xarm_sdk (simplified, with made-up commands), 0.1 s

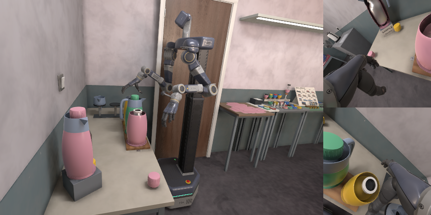R 438 -74 296, 0 0 -100, 100 8 0, 96, tips 14 -36 107, 22 129 108, 4 128 110, -14 122 110, -32 117 92. L 270 417 219, -1 0 -100, -67 -74 1, 67, tips 15 -6 124, 24 -87 125, 7 -87 125, -10 -41 65, -22 -39 59. Base. Camera 615 1403 635, -28 -92 -29, -96 27 8
right.set_servo_cartesian([438.4, -73.6, 295.7, -179.8, 0.0, 94.6])
right.set_gripper_position(850)
right.move_thumb(14.3, -35.6, 107.3)
right.move_index(21.5, 129.4, 107.6)
right.move_middle(4.3, 127.9, 109.9)
right.move_ring(-13.7, 121.8, 110.0)
right.move_little(-32.0, 116.8, 92.4)
left.set_servo_cartesian([269.7, 417.5, 219.5, 179.7, 0.2, -42.2])
left.set_gripper_position(589)
left.move_thumb(15.2, -5.8, 124.2)
left.move_index(23.8, -87.4, 125.3)
left.move_middle(6.8, -87.2, 125.2)
left.move_ring(-9.6, -40.7, 65.5)
left.move_little(-21.6, -38.6, 59.3)
base.move(0.0, 0.0, 0.0)

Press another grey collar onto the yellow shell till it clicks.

right.move_thumb(14.9, -36.1, 106.0)
right.move_index(21.5, 130.0, 107.0)
right.move_middle(3.9, 129.9, 108.0)
right.move_ring(-12.7, 130.8, 104.0)
right.move_little(-31.0, 124.8, 83.4)
left.set_servo_cartesian([269.7, 417.5, 219.5, 179.6, 0.3, -42.2])
left.move_thumb(15.4, -5.9, 124.3)
left.move_index(23.7, -88.1, 125.2)
left.move_middle(6.7, -86.6, 125.2)
left.move_ring(-9.7, -40.8, 65.2)
left.move_little(-21.4, -38.7, 58.9)
base.move(-0.1, 0.0, 0.0)
